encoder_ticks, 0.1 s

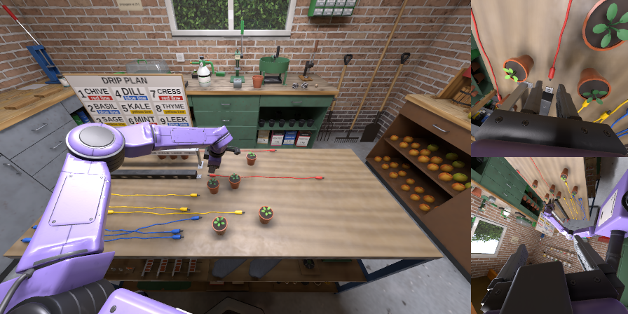R joints 146 82 101 88 96 132 -97, 311 -367 561, 37 78 -51, -89 14 -44, 94. L joints 114 32 51 84 69 89 -55, 598 261 78, 13 30 -95, -95 -23 -20, 30. Torso joints 703. Base. Head 15 42. Camera 131 22 606, 72 19 -67, 26 -97 0
3708,2985,3201,3046,3144,3549,942,94,3348,2417,2627,3009,2836,3061,1424,30,703,0,0,2048,2220,2527

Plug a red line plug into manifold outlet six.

3709,2985,3201,3046,3145,3549,942,94,3333,2417,2626,3009,2830,3045,1437,30,703,0,0,2048,2219,2526
